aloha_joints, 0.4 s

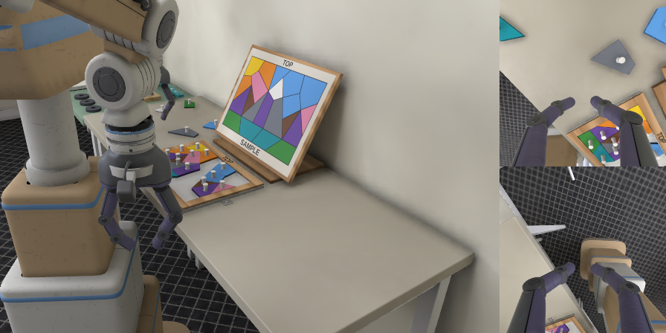R joints 97 60 -123 135 -67 -17 -20, 236 -341 156, 0 0 -100, -100 0 0, 23, tips 0 -20 146, 0 20 146. L joints 70 72 -118 133 -55 -35 -42, 164 371 82, 0 -1 -100, 100 -5 0, 23, tips 0 20 147, 0 -20 147. Torso joints 643. Base. Camera 343 -848 528, 7 89 -45, 100 -7 2
[1.227, 1.258, -2.067, 2.313, -0.957, -0.604, -0.737, 0.18, 0.000, 0.020, 0.147, 0.000, -0.020, 0.147, 1.688, 1.050, -2.153, 2.361, -1.171, -0.298, -0.341, 0.18, 0.000, -0.020, 0.146, 0.000, 0.020, 0.146, 0.643, 0.000, 0.000, 0.000]

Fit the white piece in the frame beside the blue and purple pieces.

[1.222, 1.592, -2.024, 2.127, -0.840, -0.381, -1.293, 0.18, 0.000, 0.020, 0.146, 0.000, -0.020, 0.147, 1.688, 1.047, -2.152, 2.359, -1.172, -0.297, -0.340, 0.18, 0.000, -0.020, 0.146, 0.000, 0.020, 0.146, 0.643, 0.000, 0.000, 0.000]
